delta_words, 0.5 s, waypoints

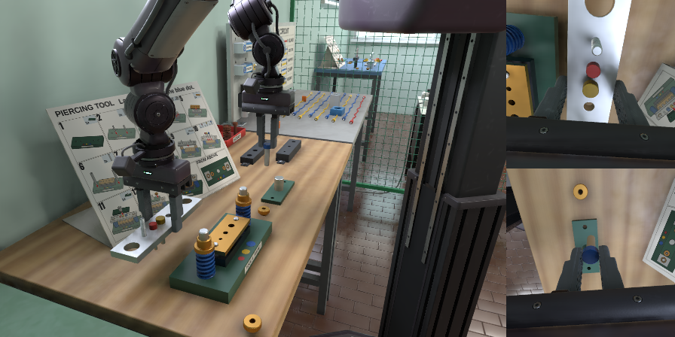R 35 268 796, 0 100 0, -93 0 36, 19. L -166 344 565, 0 100 0, -93 0 36, 52. Base. Camera 427, 0 39 92, 100 0 0

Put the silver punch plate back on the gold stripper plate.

R right 1 tipaway 0 close 18 L right 66 up 60 away 27 tipaway 0 close 10 B500500500
